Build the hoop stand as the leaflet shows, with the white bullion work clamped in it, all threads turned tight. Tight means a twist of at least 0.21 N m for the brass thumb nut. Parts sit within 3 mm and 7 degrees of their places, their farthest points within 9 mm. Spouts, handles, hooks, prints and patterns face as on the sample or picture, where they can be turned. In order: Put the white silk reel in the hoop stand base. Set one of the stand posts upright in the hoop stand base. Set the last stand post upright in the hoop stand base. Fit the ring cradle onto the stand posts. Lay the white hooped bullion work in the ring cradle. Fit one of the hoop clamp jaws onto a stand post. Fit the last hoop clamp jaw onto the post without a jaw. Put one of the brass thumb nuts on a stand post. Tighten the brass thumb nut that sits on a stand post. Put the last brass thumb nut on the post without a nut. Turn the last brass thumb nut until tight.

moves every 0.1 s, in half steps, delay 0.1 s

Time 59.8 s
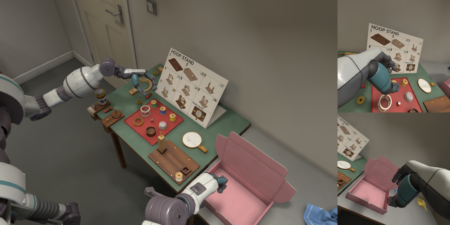C549 R531708341531594515570467564056t521520653i530596655m506596654e445676213 L468745512553565446429499429046t521475653i534409655m509409654e318752484

L495506612511500512500
L498508612513500510500
L499512611513498510500
L502516609513498510500
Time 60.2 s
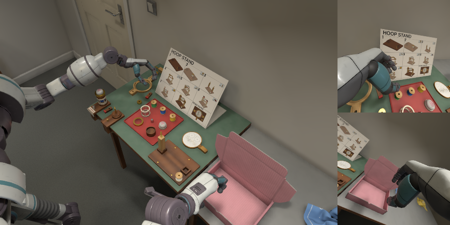C549 R531708341531594515570467564056t521520653i530596655m506596654e445676213 L467747537547574452429499430046t521475653i534409655m509409654e324741497

L505518609513500510500
L508522610513500510500
L514526608513500510500
L517530605513498510500
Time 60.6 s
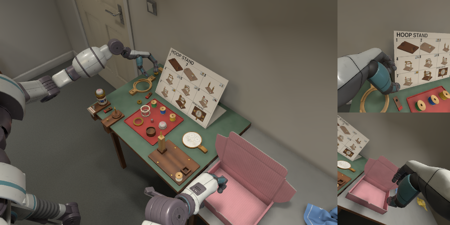C549 R531708341531594515570467564056t521520653i530596655m506596654e445676213 L468751557542580457429500430046t521475653i534409655m509409654e330735502

L522534604513498510500
L526540601513498510500
L533546596514500512500
L538550589514500512500
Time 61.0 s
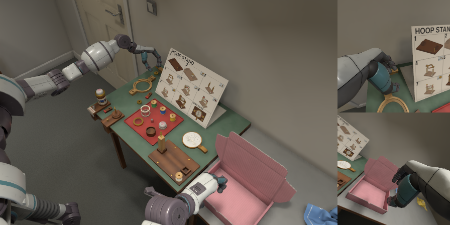C549 R531708341531594515570467564056t521520653i530596655m506596654e445676213 L473758578537585463429500430046t521475653i534409655m509409654e345729507

L541550577512498509500
L542548561509498506500
L537542545508498504500
L531534534
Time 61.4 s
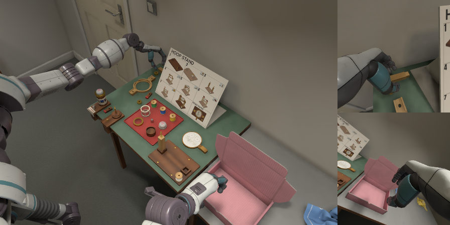C549 R531708341531594515570467564056t521520653i530596655m506596654e445676213 L480768593532589468428500430046t521475653i534409655m509409654e365721509

L519522518504500502500
hold
hold
hold
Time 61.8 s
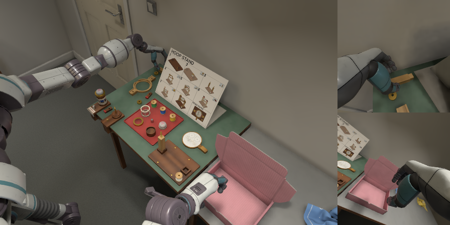C549 R531708341531594515570467564056t521520653i530596655m506596654e445676213 L483772596531590469428501430046t521475653i534409655m509409654e376715508

L508514494503498500500
L513528490
L513536490503500500500
L506530495
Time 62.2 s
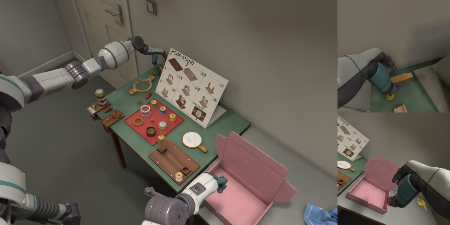C549 R531708341531594515570467564056t521520653i530596655m506596654e445676213 L485775595531590471429502430046t521475653i534409655m509409654e376717507

L502528499
L500530500m500499501
L501518502
hold
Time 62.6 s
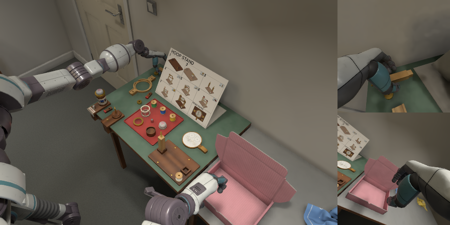C549 R531708341531594515570467564056t521520653i530596655m506596654e445676213 L485781595531591471429502430046t521475653i534409655m509409655e378717506

hold
Lt500499500i500502500m500502499
Lt500496500i500505500m500506499
hold
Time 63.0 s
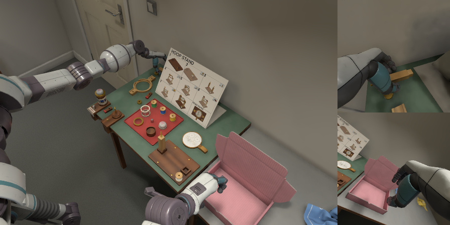C549 R531708341531594515570467564056t521520653i530596655m506596654e445676213 L485781595531591471429502430044t521475653i534410655m509410654e379717506

Lt500496500i500505500m500504500
Lt500497500i500505500m500504500
Lt500497500i500505500m500504500
Lt500497500i500505500m500504500
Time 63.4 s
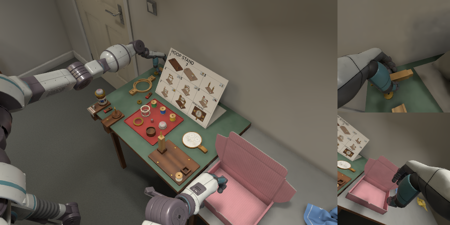C549 R531708341531594515570467564056t521520653i530596655m506596654e445676213 L485781595531591471429502430033t522470653i534416655m509417654e379717506

Lt500497500i500505500m500504500
Lt500496500i500505500m500504500
Lt500496500i500505500m500504500
Lt500496500i500505500m500504500
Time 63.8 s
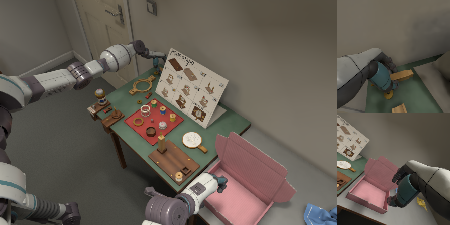C549 R531708341531594515570467564056t521520653i530596655m506596654e445676213 L485781595531591471429502430025t522467653i534422655m509421654e379717506

Lt499500500i500501500m500499500
Lt501489497i499505498m500504498
Lt502477493i498510496m499509496
Lt503469489i498515494m499514494
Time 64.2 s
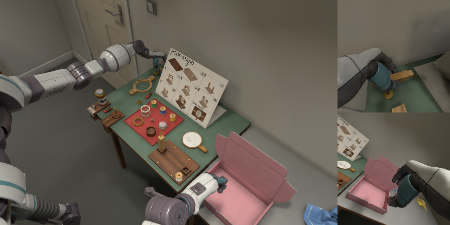C549 R531708341531594515570467564056t521520653i530596655m506596654e445676213 L485781595531591471429502430022t521465653i534423655m509422654e379717506

Lt503471490
Lt503471490i498516495m499514494
hold
hold
hold
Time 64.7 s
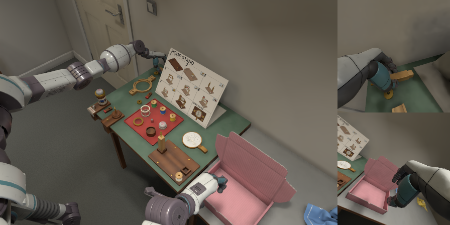C549 R531708341531594515570467564056t521520653i530596655m506596654e445676213 L485781595531591471429502430020t521464653i534424655m508423654e379717506

L495482504
L486464508501502502500
L471448517504504505500
L455442524505506506500
L441430528508510507500
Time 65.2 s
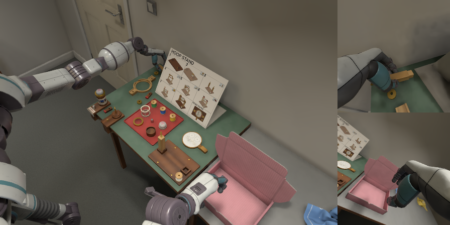C549 R531708341531594515570467564056t521520653i530596655m506596654e445676213 L481774597529592472428502431020t521464653i534424655m508423654e373716509

L435418520512516509500
L436408501514520512500
L441404479517522512500
L455406451518522514500
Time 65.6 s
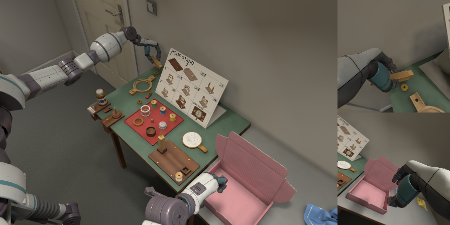C549 R531708341531594515570467564056t521520653i530596655m506596654e445676213 L470760601521595477422503438020t521464653i534424655m508423654e363714513

L470414427518524514500e414492515
L486426405517524512500e421490512
L496440395518524511500
L507452387517524509500
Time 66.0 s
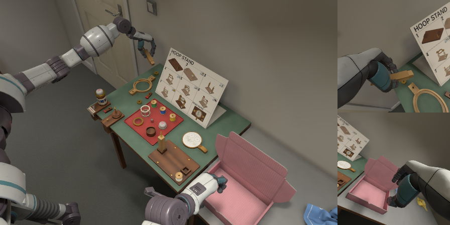C549 R531708341531594515570467564056t521520653i530596655m506596654e445676213 L462743588510599489413503451020t521464653i534424655m508423654e345713516

L513460385517524509500
L519466383519524508500
L522472380519524508500
L528478378520524507500t504471490
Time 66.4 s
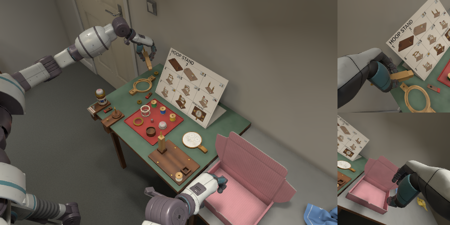C549 R531708341531594515570467564056t521520653i530596655m506596654e445676213 L464734566502600503406503466020t521464653i534424655m508423654e336712517

L529482380520524507500
L531486379521524504500
L529488380521522504500
L532492380520522503500
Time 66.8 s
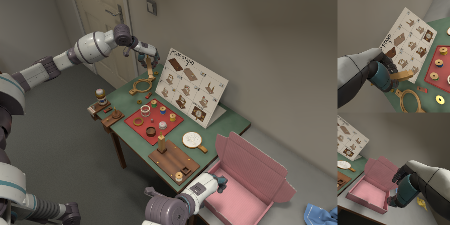C549 R531708341531594515570467564056t521520653i530596655m506596654e445676213 L469730543500598518402503482020t521464653i534424655m508423654e336713517

L533492382521524501500
L535496381521524501500
L533498382521524501500
L535502381520522500500
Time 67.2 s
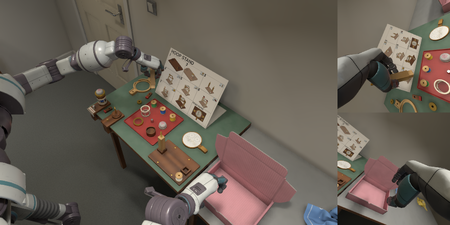C549 R531708341531594515570467564056t521520653i530596655m506596654e445676213 L476729517503594535400503500020t521464653i534424655m508423654e344718514

L534502383522522499500
L536506382522524499500
L537506384522524496500
L536508385521524494500
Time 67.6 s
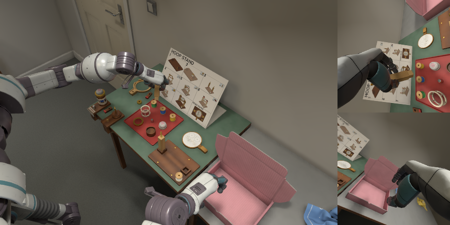C549 R531708341531594515570467564056t521520653i530596655m506596654e445676213 L482729497509588547401503514020t521464653i534424655m508423654e352722511

L536510385521524494500
L536512385521524494500
L536516385521522494500
L536518385521522491500
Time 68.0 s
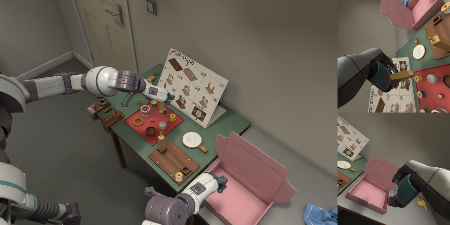C549 R531708341531594515570467564056t521520653i530596655m506596654e445676213 L490731474521579557405503530020t521464653i534424655m508423654e363728504

L537518387520524490500
L535522388520524490500e547528459
L535526391520524490500e546526458
L536530389519524488500e542528456
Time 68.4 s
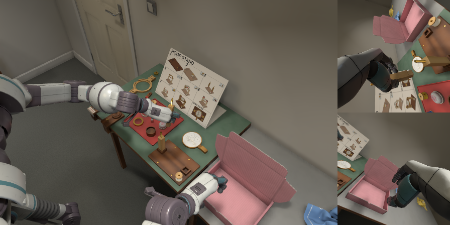C549 R531708341531594515570467564056t521520653i530596655m506596654e445676213 L498734448537567564412503547020t521464653i534424655m508423654e375736493

L538532391519524488500
L537534394519524485500t505471490i497516494
L536538395519524485500
L534548399516524485500
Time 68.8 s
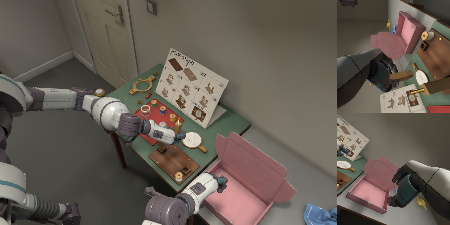C549 R531708341531594515570467564056t521520653i530596655m506596654e445676213 L506740429550556566419503559020t522464653i534424655m508423654e381741486

L533554405515522486500e519526455
L528560418510516490500e514526456
L525558433507510492500e511524459
L517560457502508496500
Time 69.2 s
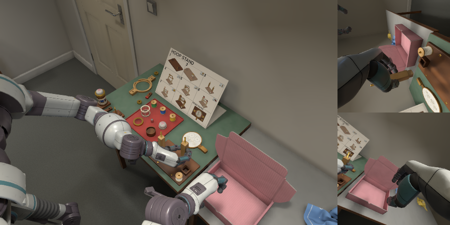C549 R531708341531594515570467564056t521520653i530596655m506596654e445676213 L513749410564544563428503570020t522464653i533424655m508424654e385747476

L509552476503506498500
L501534492
hold
Lt503470490m500512495
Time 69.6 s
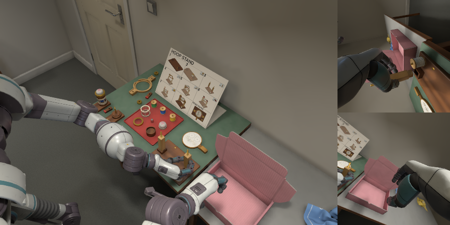C549 R531708341531594515570467564056t521520653i530596655m506596654e445676213 L515759404567541562431503572020t522464653i533424655m508424654e385751471

hold
hold
L498500501
L496502501500504500500
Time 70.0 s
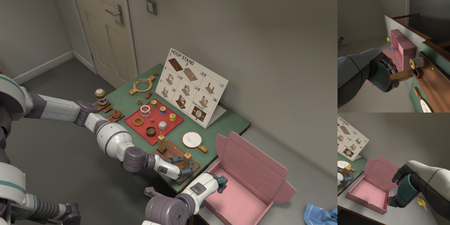C549 R531708341531594515570467564056t521520653i530596655m506596654e445676213 L515759404567541562431503572020t522464653i533424655m509424654e385751471

L494504502502506499500
L492504503502506499500
L494508502502504499500
L497510500
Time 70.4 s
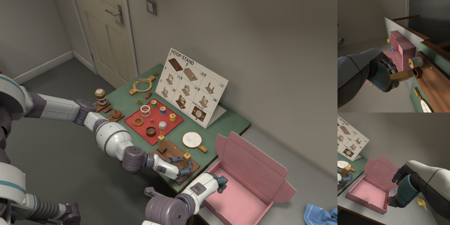C549 R531708341531594515570467564056t521520653i530596655m506596654e445676213 L514760404569540560433503574020t522464653i533424655m509424654e383750473

L499512498
L500512500
L500512500
L500512500
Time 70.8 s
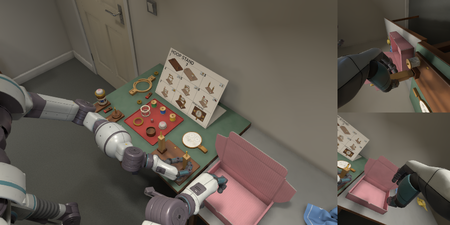C549 R531708341531594515570467564056t521520653i530596655m506596654e445676213 L514762404569540560434503575020t522464653i533424655m509424654e382751473

L500512500
L501514502
L501500502
hold
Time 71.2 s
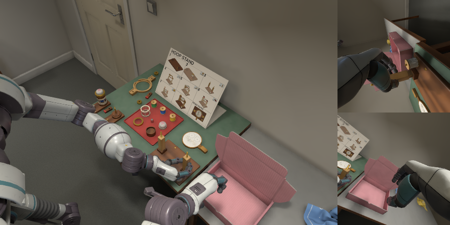C549 R531708341531594515570467564056t521520653i530596655m506596654e445676213 L514763403570540560434503575020t521464653i533424654m509423654e381751473

hold
hold
hold
hold
L501506502
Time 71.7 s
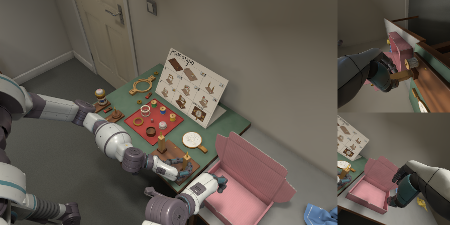C549 R531708341531594515570467564056t521520653i530596655m506596654e445676213 L514763404569540560434503575020t521464653i533424654m509423654e382751473

L501512502
L498516501
L498522501
L501526504
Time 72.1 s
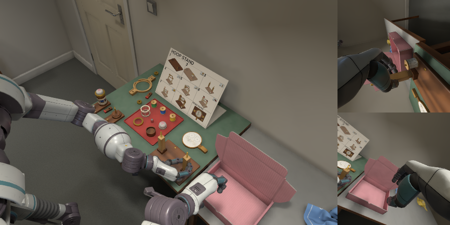C549 R531708341531594515570467564056t521520653i530596655m506596654e445676213 L514764403570540560434503575020t520464653i533424654m509423654e381752472

L504528505
L502530506t507471490m499514494
L501532504t505471490i498515495
hold
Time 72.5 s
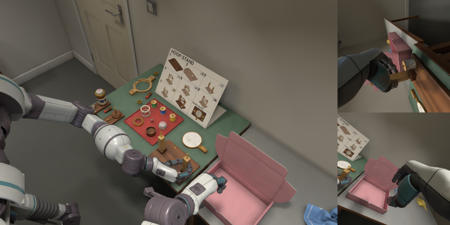C549 R531708341531594515570467564056t521520653i530596655m506596654e445676213 L514766403570539560434503575019t519464652i533424654m509423654e380753472

hold
hold
L502522506
L502524506
L502528506
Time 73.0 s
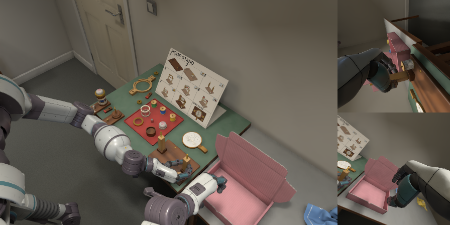C549 R531708341531594515570467564056t521520653i530596655m506596654e445676213 L514767403570539560434503575019t517463652i533424655m509423654e380753471

L502526506
L502526506
hold
hold
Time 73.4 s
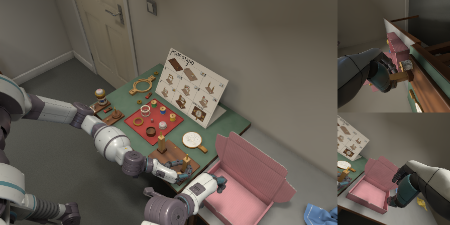C549 R530708341531594515570467564056t521520653i530596655m506596654e445676213 L514768403570539560434504575019t515463652i533424655m509423654e379754471

hold
L502516506
L502512506
L505508506
L504506505
L502502506
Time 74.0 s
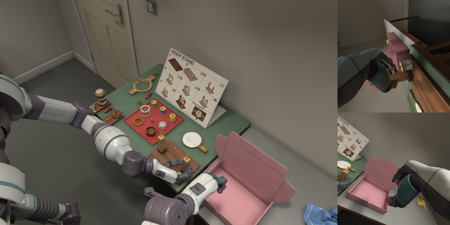C549 R531708341531594515570467564056t521520653i530596655m506596654e445676213 L514768403570539560434503575019t516463652i533424655m509423654e379754471

L502500506
L502500503
hold
hold
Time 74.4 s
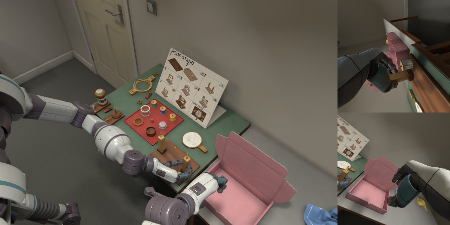C549 R531707341531594515570467564056t521520653i530596655m506596654e445676213 L514767404569540560434503575019t517464652i533424655m509423654e380753471

L501500502
L501498502
hold
hold
Lt503485496i499508497m499507497
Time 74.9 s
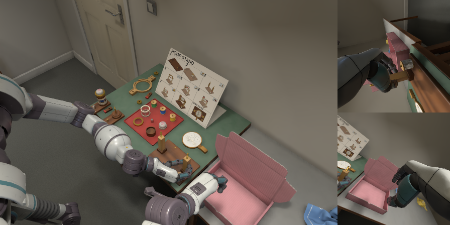C549 R531708341531594515570467564056t521520653i530596655m506596654e445676213 L514767404569540560434502575020t517464652i533424655m509423654e380753471

Lt499500500i500501500m500501500
Lt500501500i500499500m500499500
hold
Lt500500499i500499500m500499500
Lm500499500
Lt500504500i499495500m500495500
Lt502508500i499488499m500490499
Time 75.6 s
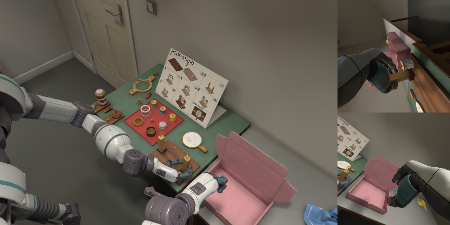C549 R531708341531594515570467564056t521520653i530596655m506596654e445676213 L514767404570540560434503575025t517466652i534422655m509421655e380753472

Lt503509501i500489499m500491500
Lt503505501
Lt502501501i501498500
hold
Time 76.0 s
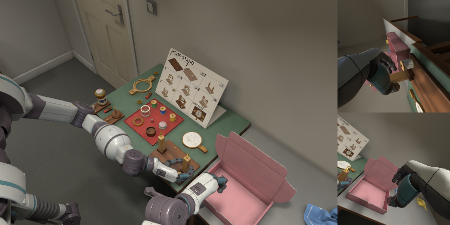C549 R531708341531594515570467564056t521520653i530596655m506596654e445676213 L514767404569540560434503575043t521474653i534410654m510411655e380753472

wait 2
L488490491
L477478480e500500500
L465462471e503500498
L465448474t501501500i500499500m500498500e507498500
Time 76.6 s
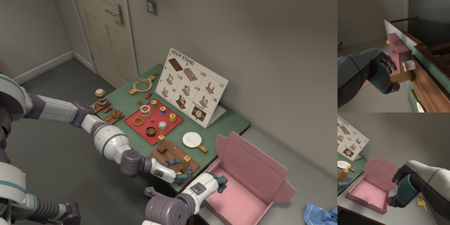C549 R531708341531594515570467564056t521520653i530596655m506596654e445676213 L510763401570540560434503575043t521474653i534410654m510411655e380753472

L469430496496498505500t501503500i500497500m500496500e511484514
L478414527493498508500e514468535
L475412559490498510500t500503500e502454559
L468430580487498515500e485450572
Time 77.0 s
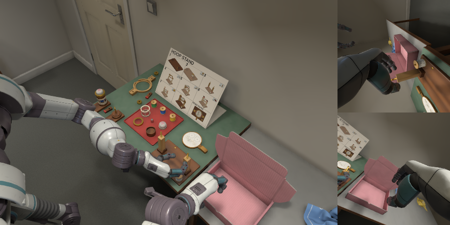C549 R531708341531594515570467564056t521520653i530596655m506596654e445676213 L504748404568545558434503575048t522476653i534407654m510407655e381748478

L461442595485498517500e469444581
L458454600485498517500e456440584
L456468604485496517500e441438585
L456476607485496517500
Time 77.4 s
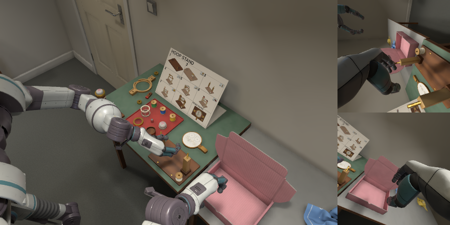C549 R531708341531594515570467564056t521520653i530596655m506596654e445676213 L497739420562556554433503574049t521477653i534407654m510407655e376739490

L454482608483496518500
L454490608483498518500
L455492610485498517500
L455496610485498517500
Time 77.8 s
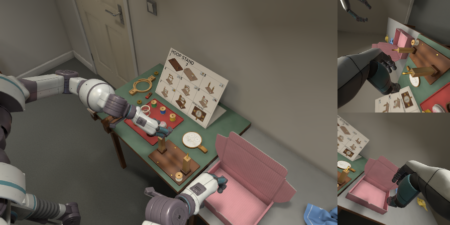C549 R531708341531594515570467564056t521520653i530596655m506596654e445676213 L486737444553570548431503573049t521477653i534407654m510407655e357722509

L454500608485498517500
L456502607485498517500
L456506607485498517500
L456508607483496518500
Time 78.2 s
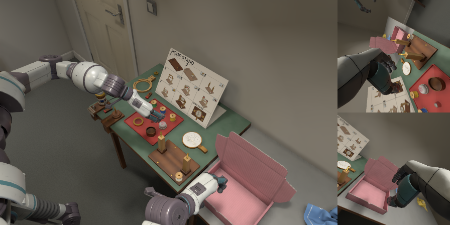C549 R531708341531594515570467564056t521520653i530596655m506596654e445676213 L478737462546579541431502572049t521477653i534407654m510407655e343710518

L454512605483496518500
L456514607485498517500
L456516607485498517500
L454516605484498515500
